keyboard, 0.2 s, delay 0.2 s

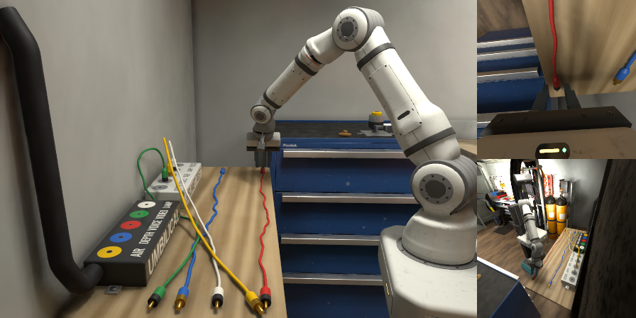R 85 338 1249, 3 89 45, -100 0 6, 30. Camera 379, 0 25 97, 100 0 0

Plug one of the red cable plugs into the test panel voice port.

> f6 w2
